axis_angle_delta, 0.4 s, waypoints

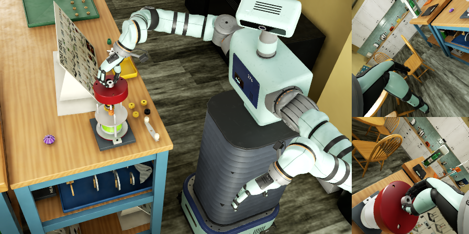R 581 -126 256, -1 0 -100, 100 8 -1, 16, tips 12 26 104, 19 54 105, 5 54 105. L 356 449 248, 0 0 -100, -100 0 0, 81, tips 13 10 103, 18 -89 104, 3 -90 105. Base. Camera 841 877 1188, -32 -61 -73, -92 39 8

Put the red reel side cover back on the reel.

right position: 0.2 0.4 -1.1; rotation: 0.52 -0.84 -0.13 0.4; gripper: 0.1; thumb: 0.1 1.9 -0.7; index: -0.1 -0.9 -0.3; middle: 0.0 -1.1 -0.4
left position: 0.0 0.0 0.1
base: 0.0 0.0 0.0
